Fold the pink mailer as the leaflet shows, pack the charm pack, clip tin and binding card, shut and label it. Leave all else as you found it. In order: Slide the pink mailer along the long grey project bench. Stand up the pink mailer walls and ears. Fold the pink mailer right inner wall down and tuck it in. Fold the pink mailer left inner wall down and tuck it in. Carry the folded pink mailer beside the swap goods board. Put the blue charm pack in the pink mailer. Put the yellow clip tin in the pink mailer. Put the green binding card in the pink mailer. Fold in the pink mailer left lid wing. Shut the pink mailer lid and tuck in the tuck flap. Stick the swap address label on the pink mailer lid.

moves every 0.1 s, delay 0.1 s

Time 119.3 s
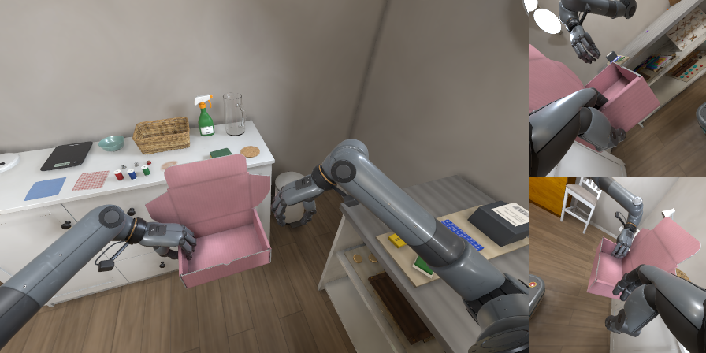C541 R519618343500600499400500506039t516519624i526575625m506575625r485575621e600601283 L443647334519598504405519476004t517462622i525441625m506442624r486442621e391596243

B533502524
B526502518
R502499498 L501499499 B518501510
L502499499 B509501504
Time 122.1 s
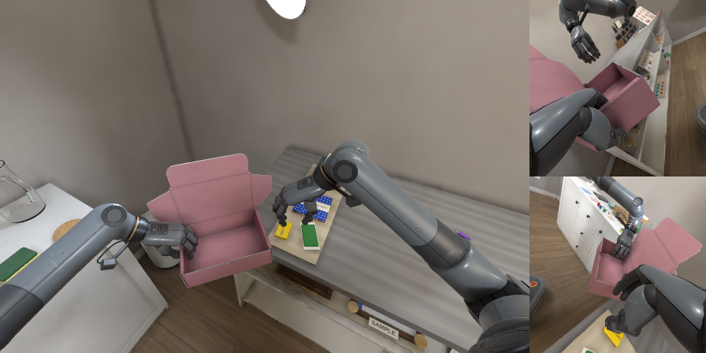C541 R520618344500600500400500506039t516519624i526575625m506575625r485575621e600601283 L444647335518598504405519477004t517462622i525441625m506442624r486442621e391596245

B521498405
B520498407
B520498408
B520498410
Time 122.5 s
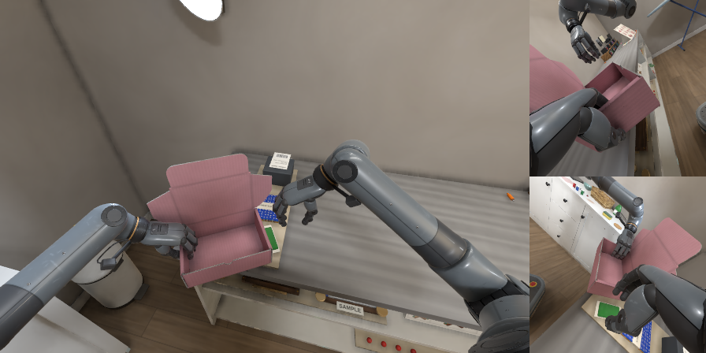C541 R520618344500600500400500506039t516519624i526575625m506575625r485575621e600601283 L444647334518598504405519477004t517462622i525441625m506442624r486442621e391596245

B520498413
B519498415
B518498419
B517498422
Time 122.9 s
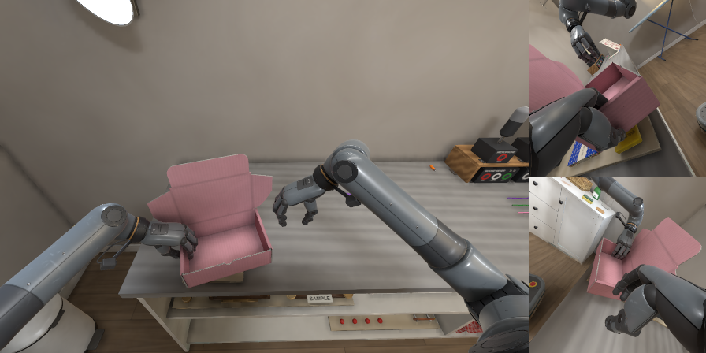C541 R520618344500600500400500506039t516519624i526575625m506575625r485575621e600601283 L444647334518598504405519477004t517462622i525441625m506442624r486442621e391596245

B516498427
B516498431
B515498436
B514498441
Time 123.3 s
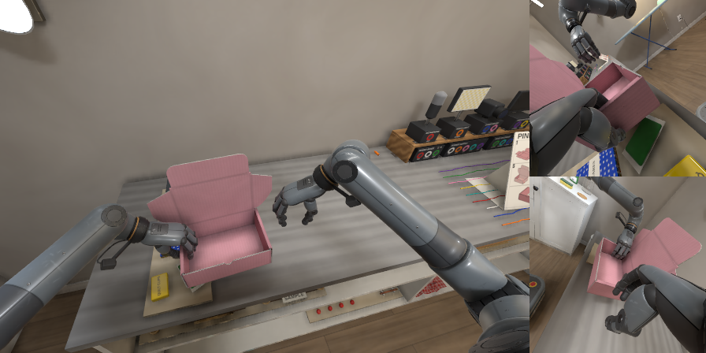C541 R520618344500600500400500506039t516519624i526575625m506575625r485575621e600601283 L444647335518598504405519477004t517462622i525441625m506442624r486442621e391596245

B512498447
R500499499 B511498453
L499499498 B510499458
R499499499 B509499463
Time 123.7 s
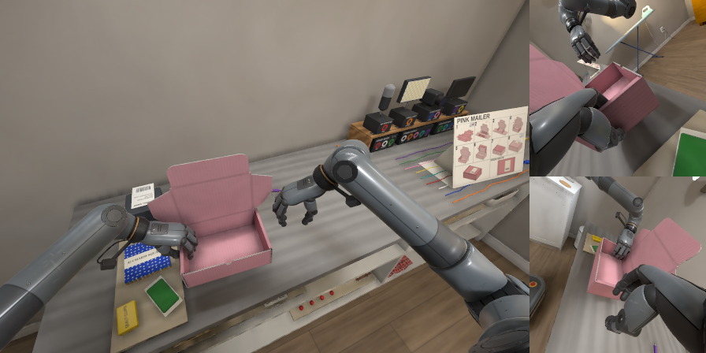C541 R520618344500600500400500506039t516519624i526575625m506575625r485575621e600601283 L444647334518598504405519477004t517462622i525441625m506442624r486442621e391596245

B507499468
B506499473
B505499479
B504499485
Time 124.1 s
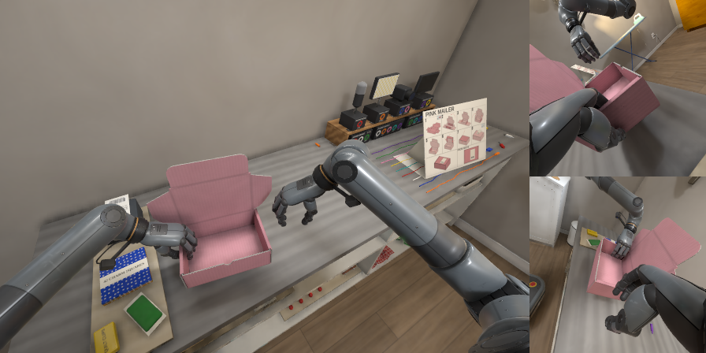C541 R520618344500600500400500506039t516519624i526575625m506575625r485575621e600601283 L444647334518598504405519477004t517462622i525441625m506442624r486442621e391596245

R499500500 L499500499 B502499491
hold
hold
hold
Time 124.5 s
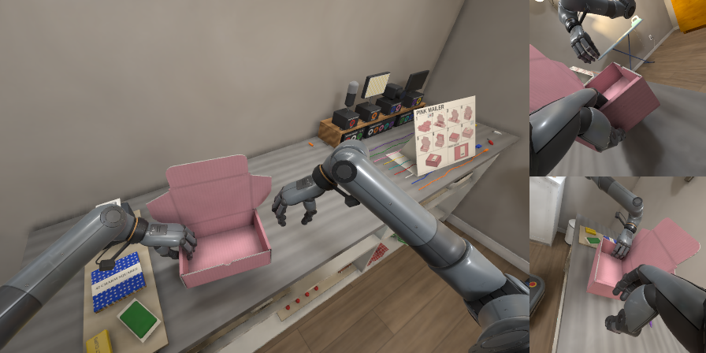C541 R519618344500600500400500506039t516519624i526575625m506575625r485575621e600601283 L444647334518598504405519477004t517462622i525441625m506442624r486442621e391596245

L500499500
R500500500
hold
hold
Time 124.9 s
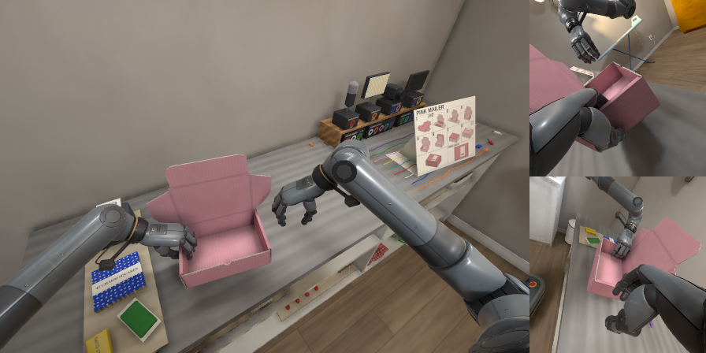C541 R519618344500600500400500506039t516519624i526575625m506575625r485575621e600601283 L444647334518598504405519477004t517462622i525441625m506442624r486442621e391596244

L497506500t502484495r499502499 B500500500
L494513502
L491521503
L489525504r499501500
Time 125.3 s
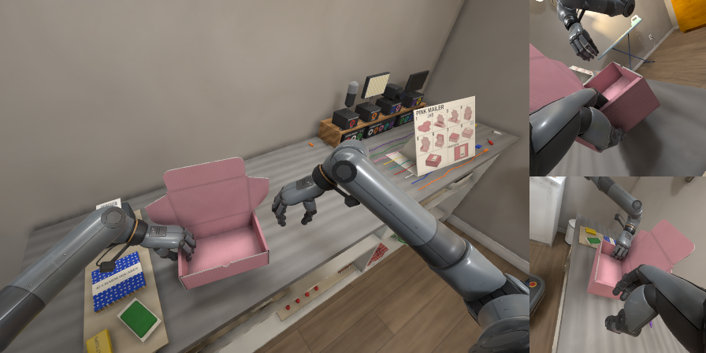C540 R519618344500600500400500506039t516519624i526575625m506575625r485575621e600601283 L441652335518598504405519477004t517462623i525441625m506442624r486442620e392597245

L491525503
L494521502
L498517501
L499514500
